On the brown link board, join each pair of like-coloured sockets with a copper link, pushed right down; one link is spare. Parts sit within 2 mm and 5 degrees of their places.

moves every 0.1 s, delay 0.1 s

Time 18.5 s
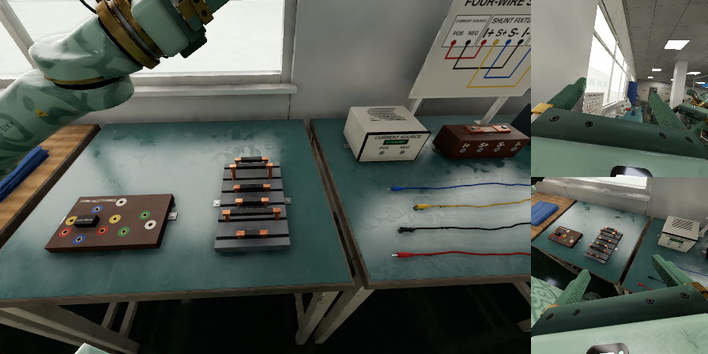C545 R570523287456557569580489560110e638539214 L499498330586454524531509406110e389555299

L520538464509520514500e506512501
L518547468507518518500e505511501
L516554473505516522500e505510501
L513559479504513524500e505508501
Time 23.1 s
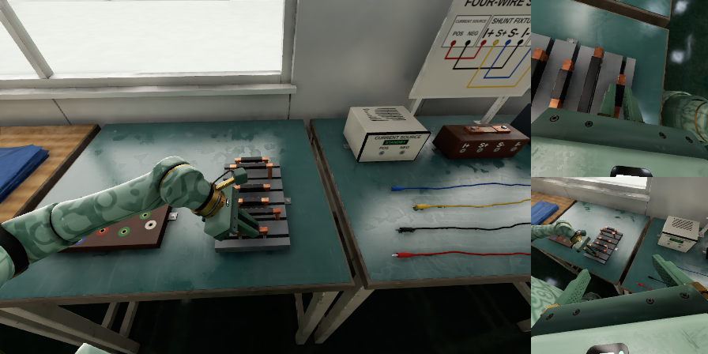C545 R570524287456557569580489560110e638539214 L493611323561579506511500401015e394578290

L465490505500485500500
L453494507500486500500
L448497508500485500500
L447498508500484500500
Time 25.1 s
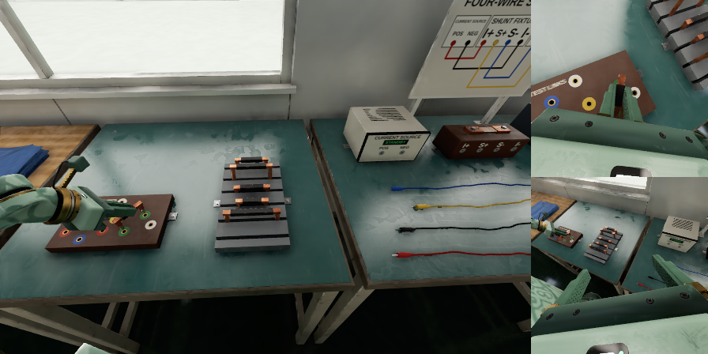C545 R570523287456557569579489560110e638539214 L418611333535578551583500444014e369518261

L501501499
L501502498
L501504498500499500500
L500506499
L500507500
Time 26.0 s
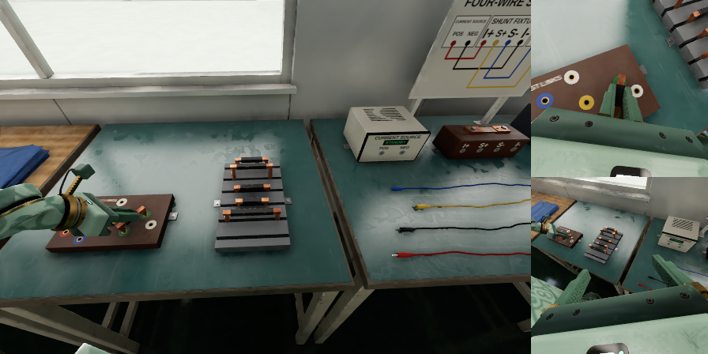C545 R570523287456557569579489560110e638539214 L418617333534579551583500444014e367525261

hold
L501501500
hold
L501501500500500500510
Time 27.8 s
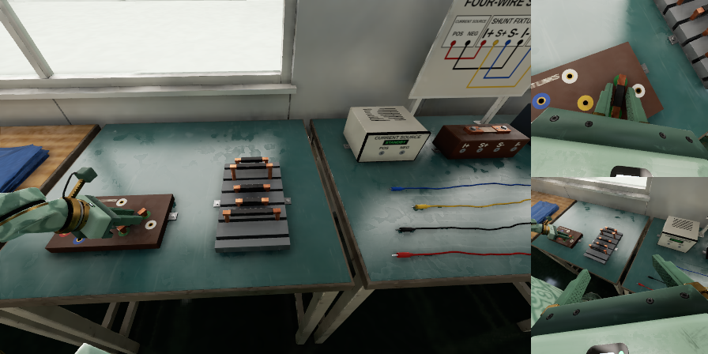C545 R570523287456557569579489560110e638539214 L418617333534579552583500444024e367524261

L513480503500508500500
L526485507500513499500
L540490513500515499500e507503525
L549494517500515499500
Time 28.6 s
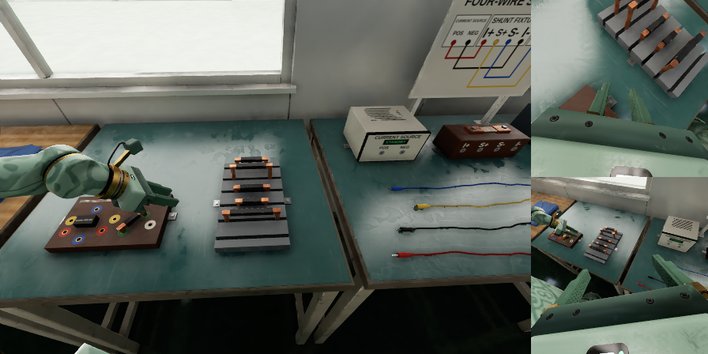C545 R570523287456557569579489560110e638539215 L450608344552578535556499417034e372552273

L553496518501517500500
L553497517500517500500
L552496517500516500500
L551496517501515499500
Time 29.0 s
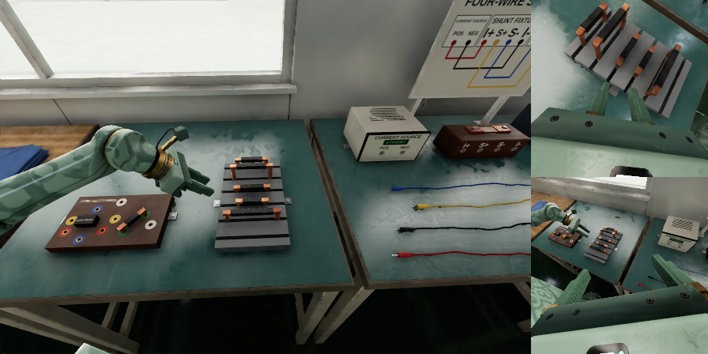C545 R570523287456557569580488559110e638539215 L472606352560578520533499406034e389571290

L548498517501514499500
L544500515500514500500
L533504511500513500500
L519507506501512499500
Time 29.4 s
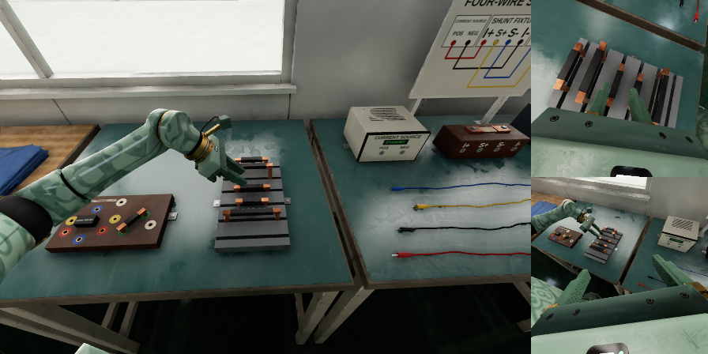C545 R570523287456557569580489559110e637539214 L491607359563577507512499401034e406574303

L507506502501507499500
hold
hold
hold
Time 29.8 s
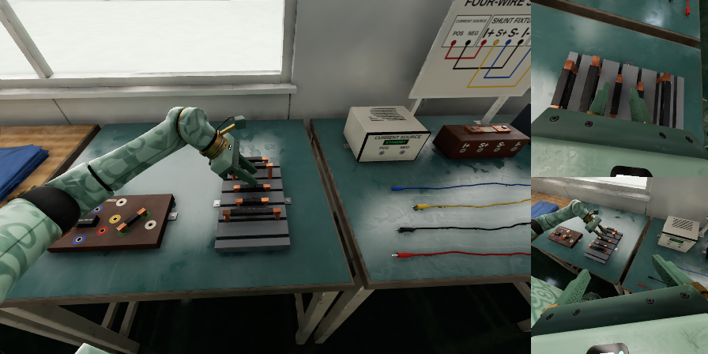C545 R570523287456557569580489560110e638539214 L493608359564577503505500400034e409574305

L499510500500499500497
L498519500
L498520499
L499514499
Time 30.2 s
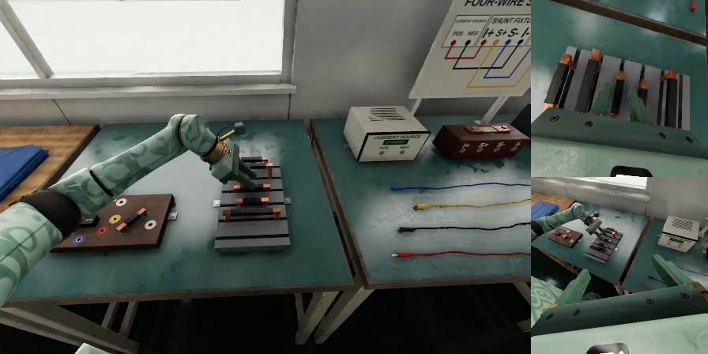C545 R570523287456557569580489560110e638539214 L492614359564577504506500400031e409576304

L500508499
hold
hold
L500499500500500501469
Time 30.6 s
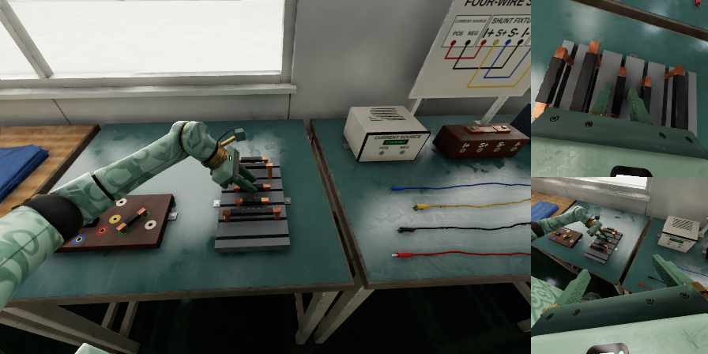C545 R570523287456557569580489560110e638539214 L492617359564577504506500400031e409577303

hold
hold
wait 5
L501499499
hold
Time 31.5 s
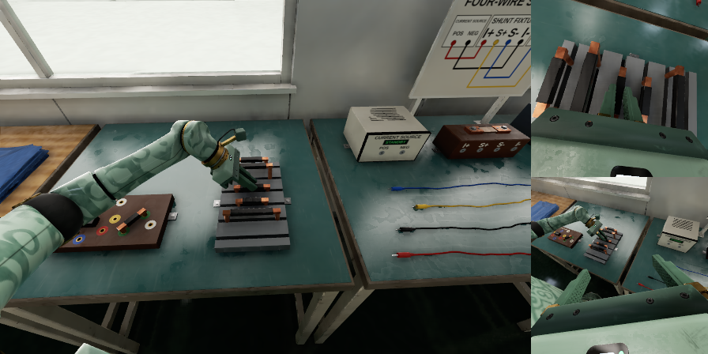C545 R570523287456557569580489560110e638539214 L492616359563577504506500400014e410577303

hold
hold
L499487500
L496475499
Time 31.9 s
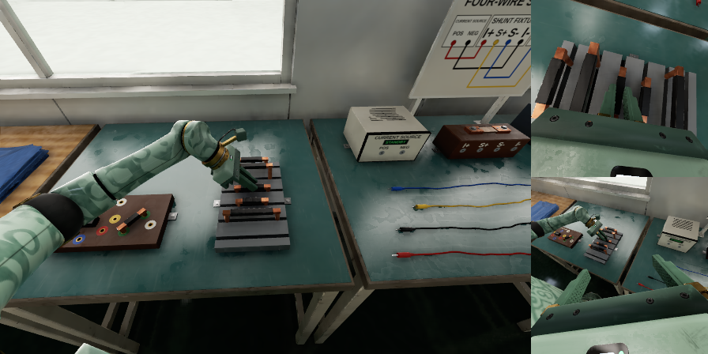C545 R570523287456557569580489560110e638539214 L493615359563577504506500400014e409576304

L482472493
L465476488
L453485484
L449493483500501499500
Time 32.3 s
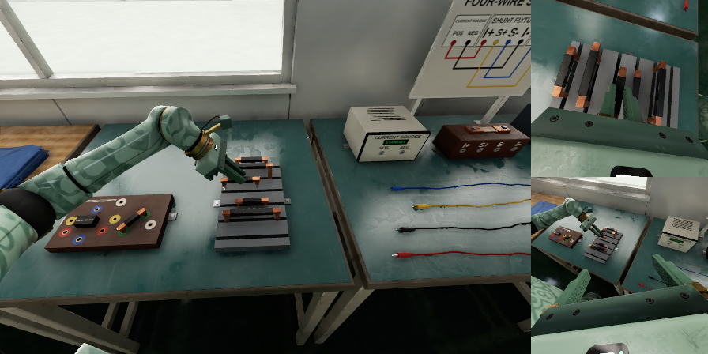C545 R570523287456557569579489560110e638539214 L480605355563577504507500400014e397570299

L448498482
L447500482e464485469
L446500482
L446501482
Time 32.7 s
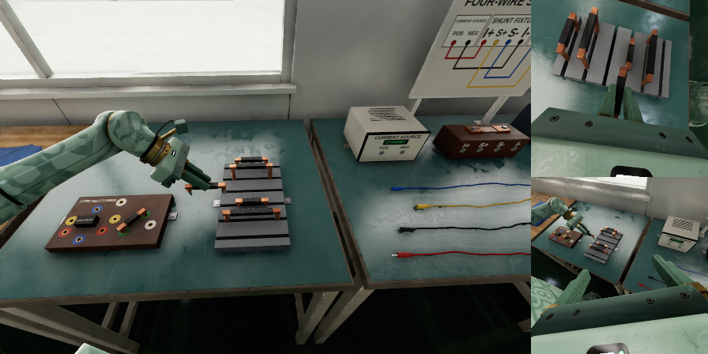C545 R570523287456557569579489560110e638539214 L455605346564577504506500400014e381563285

L446500482
L446500482
L447500482
L448500483
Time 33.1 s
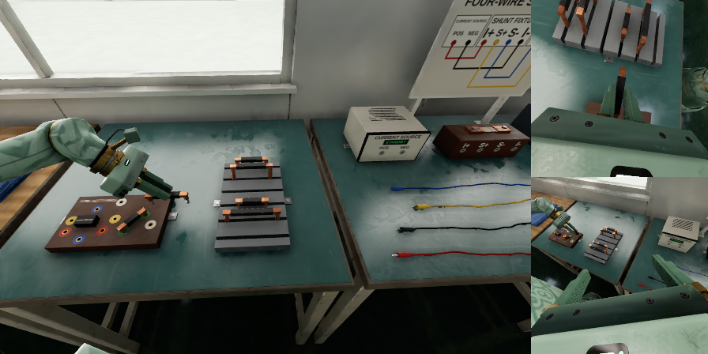C545 R570523287456557569579489560110e638539215 L435605339564577504506500400014e370544273

L448500483
L448499483500500500500
L447499483
L447500483
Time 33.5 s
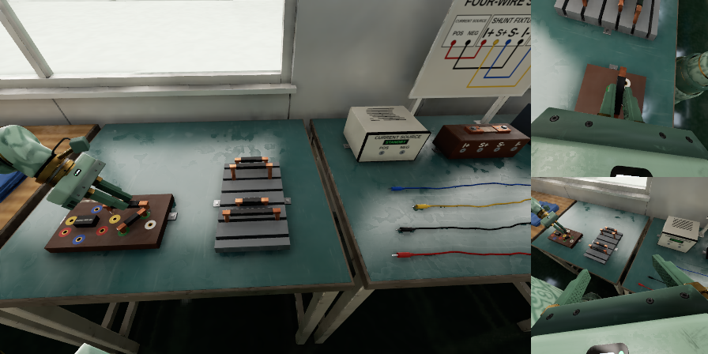C545 R570523287456557569579489560110e638539215 L412605332564577504506500400014e370523269

L449502483
L452504484500500499500
L463507488
L478510492
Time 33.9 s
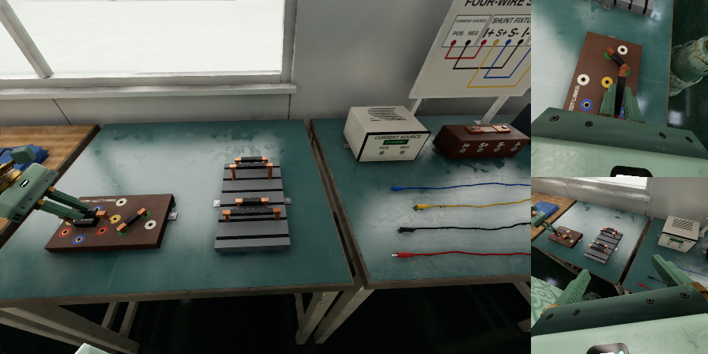C545 R570523287456557569579489560110e638539215 L391607325564577504506501400014e369520266

L491508496
hold
L500500499
L500499499
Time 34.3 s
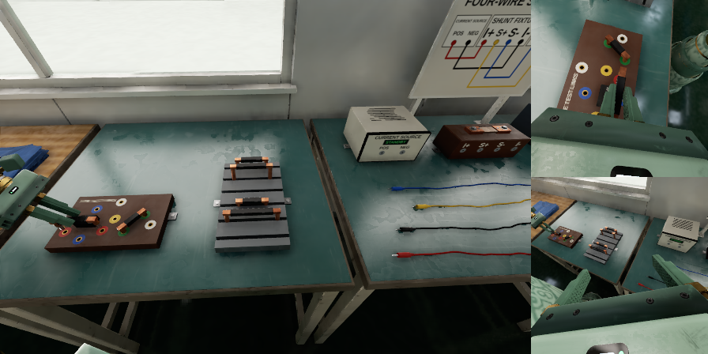C545 R570523287456557569580489560110e638539215 L389609324564577504506500400014e369522267

hold
L500501500
L499503500500500501500
L498504499
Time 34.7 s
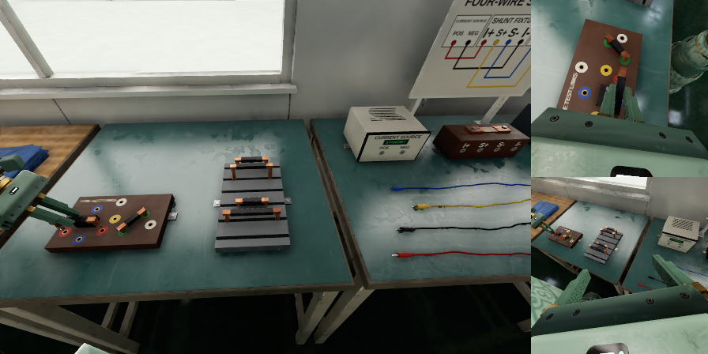C545 R570523287456557569579489560110e638539215 L389610324563577504506500400014e369522267

L498504499499500501500
L499506499
L500508500
L500509500
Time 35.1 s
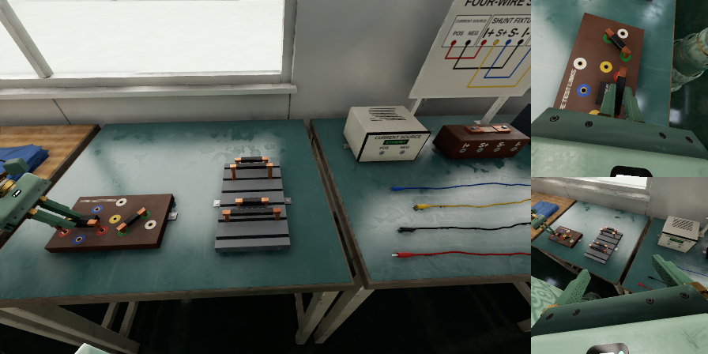C545 R570523287456557569579489560110e638539215 L389613324563578503506499400014e369524267

L500509500
L500506499
hold
hold
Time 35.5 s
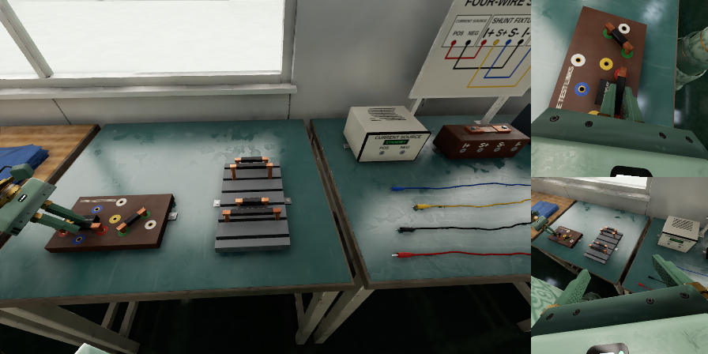C545 R570523287456557569580489560110e638539215 L389615324563578503506499400014e369526268

hold
L501499500500500500510
L501499500500500500508
L500499499
hold
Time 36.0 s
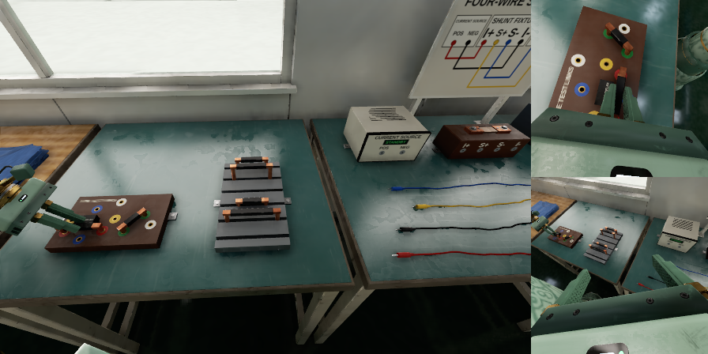C545 R570523287456557569580489560110e638539215 L389615324563578503506499400014e369526268

hold
hold
L500497500
L500493500
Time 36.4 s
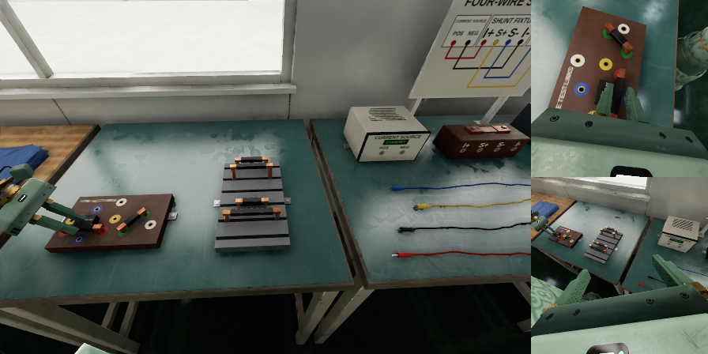C545 R570523287456557569579489560110e638539215 L389614324563578503506499400022e369526268

L500492500500500500489
L500495500
L500498500
hold
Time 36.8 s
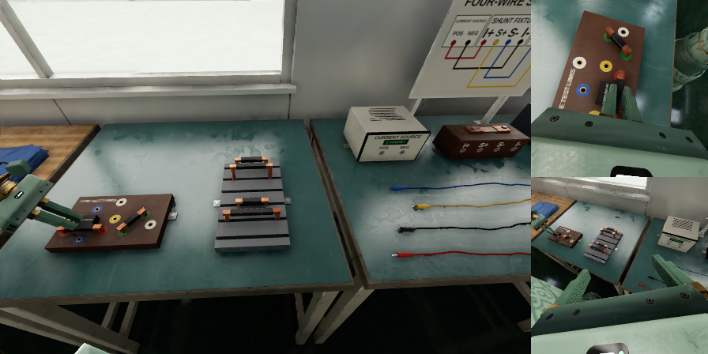C545 R570523287456557569579489560110e638539215 L389612324563578503506499400011e369524267

L500499499500500500489
hold
L500500500
L500503500
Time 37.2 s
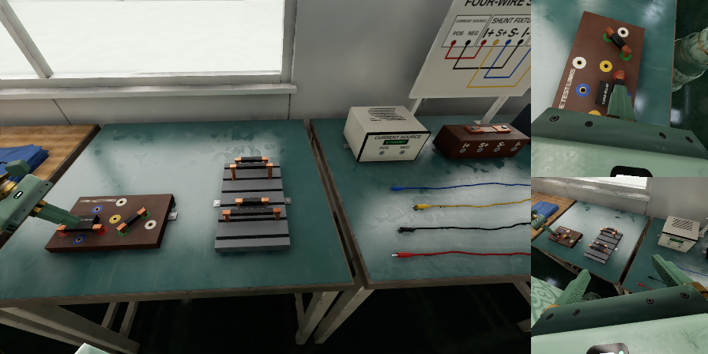C545 R570523287456557569579489560110e638539215 L389612324563578503506499400000e369524267

L500505500
L500506500
L500505500
hold
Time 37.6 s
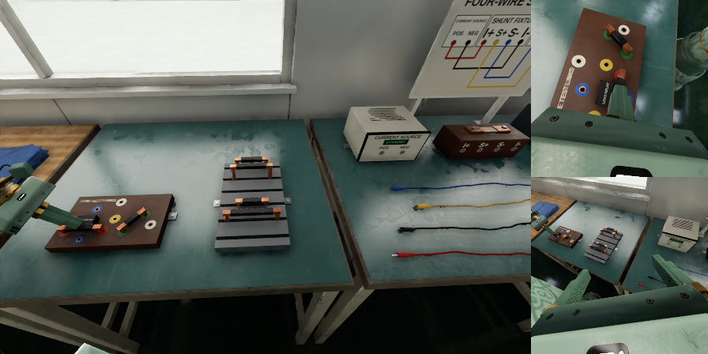C545 R570523287456557569580489560110e638539215 L389614324563578503506499400000e369526268

hold
hold
L501490499500500500529
L504480499500500500534
L521478501
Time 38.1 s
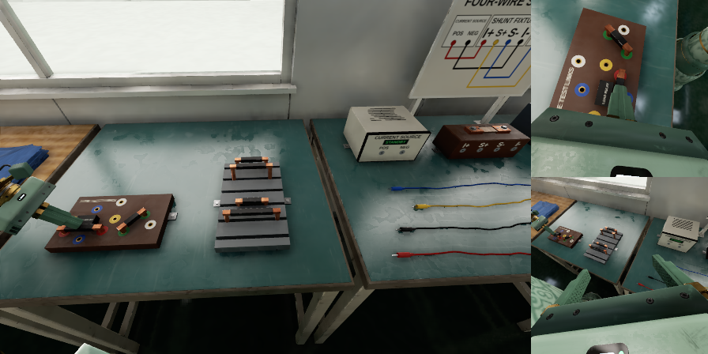C545 R570523287456557569580489560110e638539214 L389612324563578503506499400021e369522267

L539484503
L549490504
L552494504500500501500
L553495504
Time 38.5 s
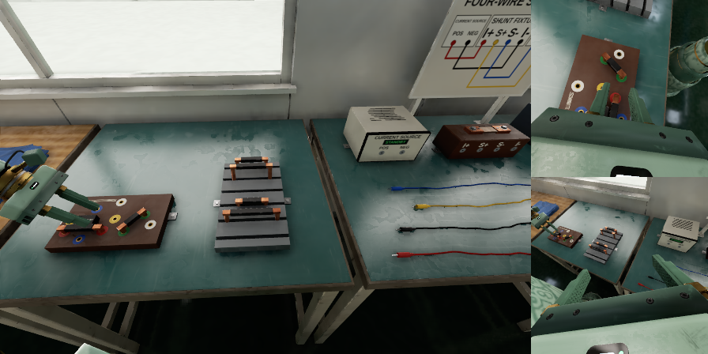C545 R570523287456557569580489560110e638539215 L409606326562578503506499400034e370518267

L553496504
L553497504
L552497504
L551497503500501500500
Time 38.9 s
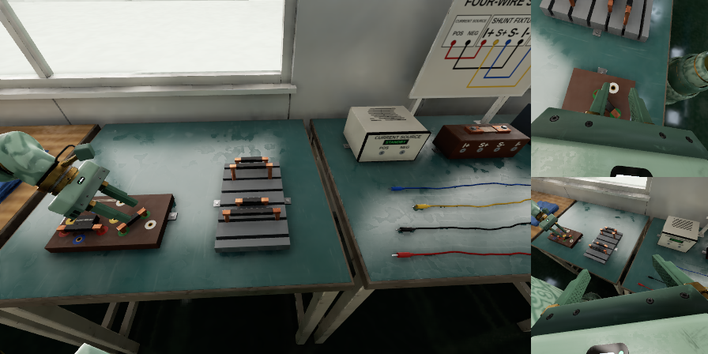C545 R570523287456557569580489560110e638539215 L432604328562578503506500400034e370523271

L550497503
L545498503e500581500
L538498505e507581501
L540497506501499500500e517560513
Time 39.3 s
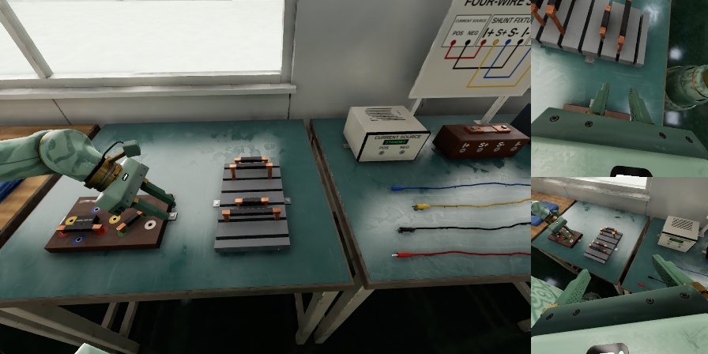C545 R570523287456557569579488560110e638539215 L451603330563578503505499400034e371551273

L546497505
L551497505
L553497504
L553497504
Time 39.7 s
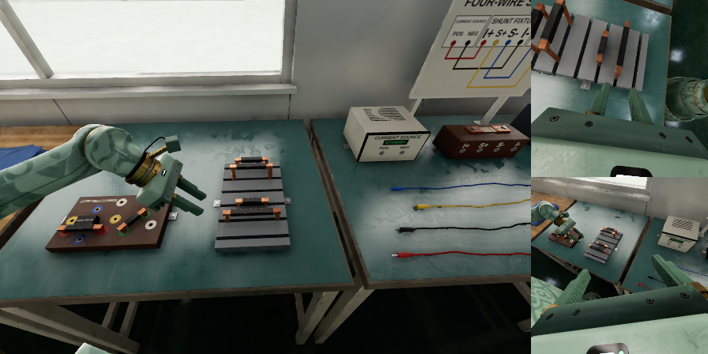C545 R570524287456557569580489560110e638539214 L469603332562578503505499400034e383569284

L551498504
L547501504
L534505503
L520508501
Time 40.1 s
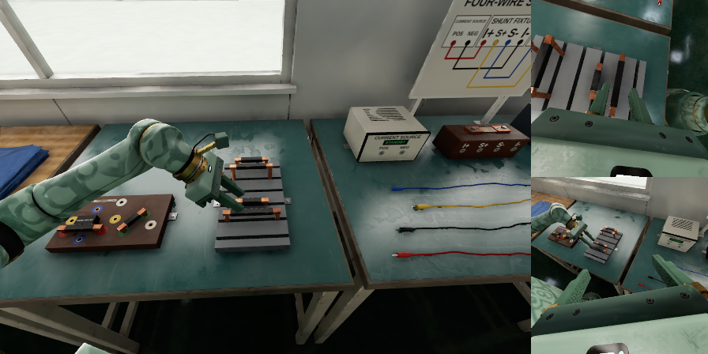C545 R570524287456557569580489559110e638539214 L491602334562578503505499400034e398577295

L508506500
L502502500
hold
hold
hold
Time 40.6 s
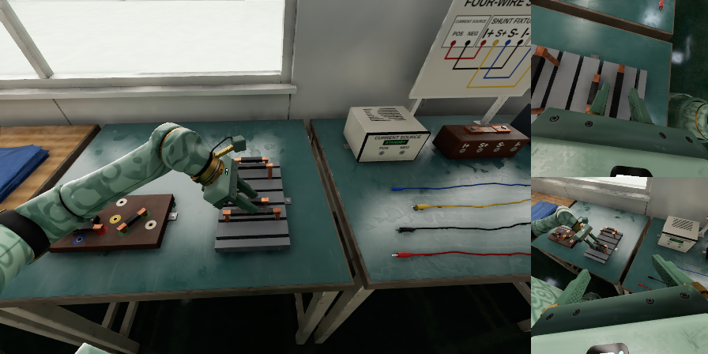C545 R570523287456557569580489560110e638539214 L494604335563578503505500400034e400578296

L500502499500500500497
L500510500500499500497
L500519500
L499519500
L499515500
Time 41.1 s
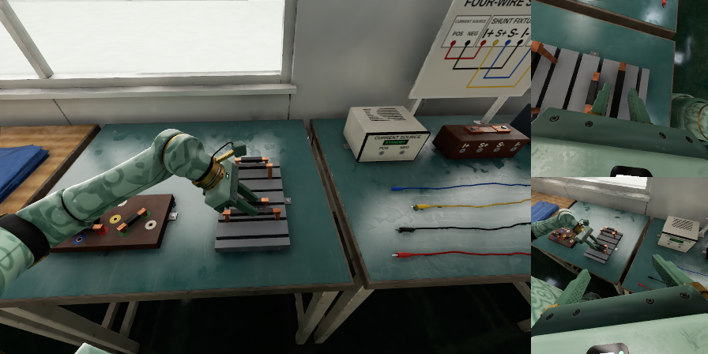C545 R570524287456557569580489560110e638539214 L494610334562578503506499400031e400580294

L500508500
hold
hold
L500499499500500500469
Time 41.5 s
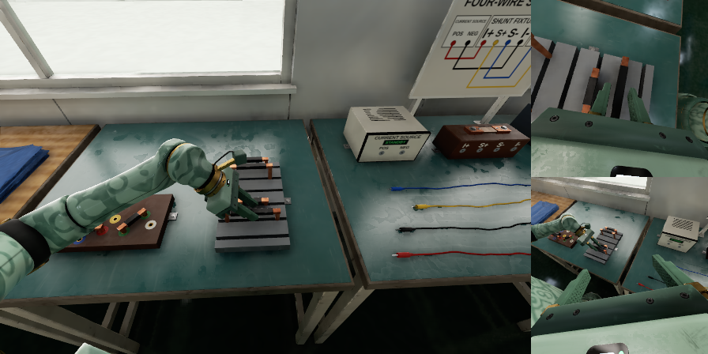C545 R570523287456557569580489560110e638539214 L494613335562578504506500400031e400581293

hold
hold
hold
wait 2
L500489500
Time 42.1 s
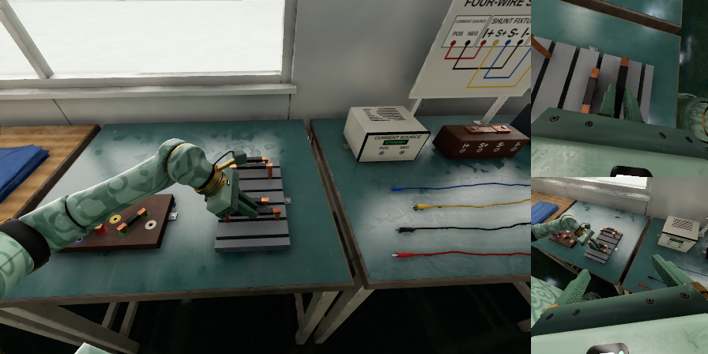C545 R570523287456557569580489560110e638539214 L494613334562578504506500400015e400581293

L497479500500501500500
L485478500500506500500e491489502
L471483500500511500500
L459489501500511499500
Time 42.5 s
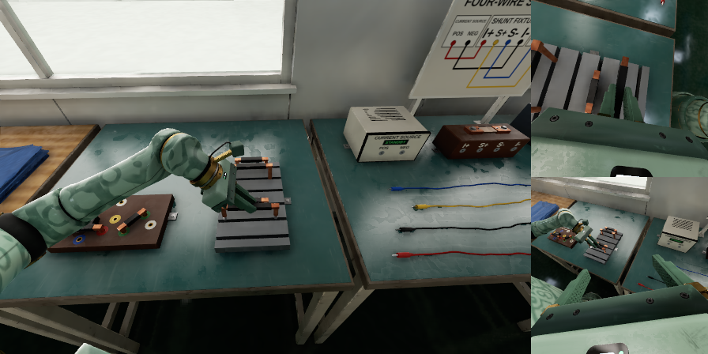C545 R570523287456557569580489560110e638539214 L488605334562578499498500400015e396576294

L451493502500510499500
L447497502500510500500
L446498502500511500500
L446499502500512500500
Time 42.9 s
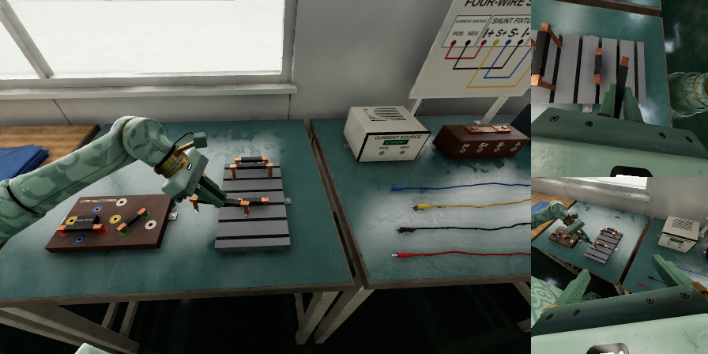C545 R570523287456557569579489560110e638539214 L469604335562578491485500401015e384566287

L446498503500512500500
L446498502500512500500
L446499502500512500500
L446499502500511500500
